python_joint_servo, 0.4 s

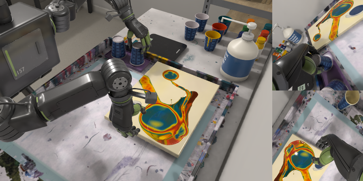R joints 94 11 -74 64 -95 98 -34, 580 10 133, 11 68 -72, 2 -73 -69, 45, tips 15 17 124, 21 77 125, 4 76 125, -12 78 122, -27 80 109. L joints 78 110 -69 136 82 -60 30, 328 398 88, 1 0 -100, -100 0 -1, 47, tips 16 -15 124, 21 -76 126, 4 -78 126, -12 -71 121, -28 -90 109. Torso joints 276. Base. Camera 825 -416 738, -38 62 -69, 84 54 2
right.servo_j([1.636, 0.188, -1.286, 1.111, -1.663, 1.713, -0.597])
right.gripper.move(0.045)
right.move_thumb(0.015, 0.017, 0.124)
right.move_index(0.021, 0.077, 0.125)
right.move_middle(0.004, 0.076, 0.125)
right.move_ring(-0.012, 0.078, 0.122)
right.move_little(-0.027, 0.080, 0.109)
left.servo_j([1.365, 1.927, -1.210, 2.367, 1.424, -1.055, 0.532])
left.gripper.move(0.047)
left.move_thumb(0.016, -0.015, 0.124)
left.move_index(0.021, -0.076, 0.126)
left.move_middle(0.004, -0.078, 0.126)
left.move_ring(-0.012, -0.071, 0.121)
left.move_little(-0.028, -0.090, 0.109)
torso.move(0.276)
base.move(0.000, 0.000, 0.000)

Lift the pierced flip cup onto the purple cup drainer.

right.servo_j([1.567, 0.172, -1.302, 1.115, -1.683, 1.647, -0.503])
right.move_middle(0.004, 0.077, 0.125)
right.move_little(-0.027, 0.080, 0.110)
left.servo_j([1.365, 1.927, -1.210, 2.366, 1.425, -1.057, 0.530])
left.gripper.move(0.032)
left.move_thumb(0.016, -0.023, 0.124)
left.move_index(0.021, -0.071, 0.125)
left.move_middle(0.004, -0.076, 0.125)
